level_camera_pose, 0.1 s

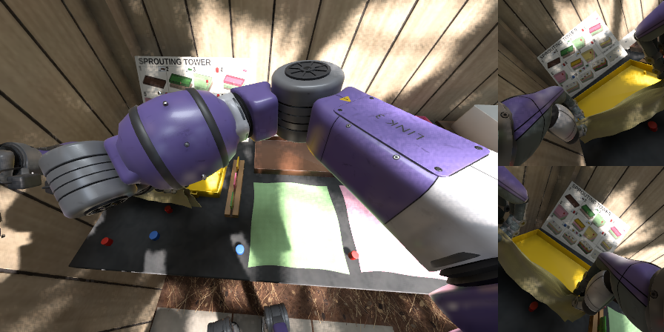R -184 348 226, 1 100 5, 10 -5 99, 2, tips 15 30 124, 21 45 124, 5 48 125, -12 47 122. L -365 346 245, 0 100 5, -11 5 -99, 2, tips 15 -43 121, 21 -58 124, 4 -61 124, -13 -57 122. Base. Camera 483, 0 78 63, 100 0 0
R454587306501600505510495599002t500500500i500500500m500500500r500500500 L409586311500600505489505401002t500500500i500500500m500500500r500500500 B500500500

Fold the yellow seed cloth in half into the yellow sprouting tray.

R454588308500600504510496599000t501510498i499495498m500497499 L409587313500600504489504401000t500499500i500501500
